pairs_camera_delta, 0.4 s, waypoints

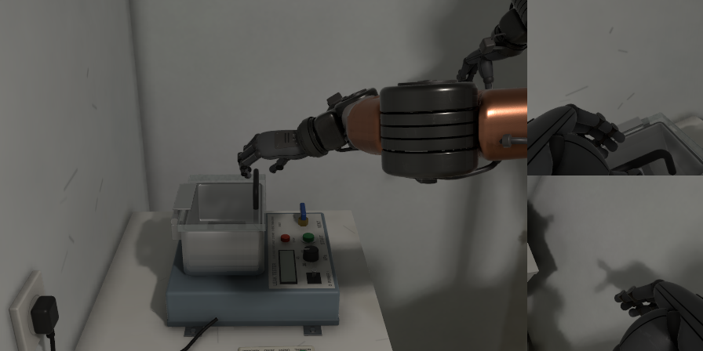R 409 -155 1138, 1 91 42, -35 -39 85, 81, tips 13 -10 103, 18 89 104, 3 90 105, -11 90 102. L -4 -17 1021, -29 53 80, 96 16 23, 32, tips 13 -17 104, 18 -62 105, 3 -62 105, -10 -62 102. Camera 1501, -1 -91 -42

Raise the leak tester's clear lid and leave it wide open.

R: position x=+0 y=+0 z=+0 | L: position x=-5 y=+25 z=+10 grip=-11 thumb thumb_x=+0 thumb_y=-5 thumb_z=+0 index index_x=+0 index_y=+8 index_z=+0 middle middle_x=+0 middle_y=+8 middle_z=+0 ring ring_x=+0 ring_y=+8 ring_z=+0
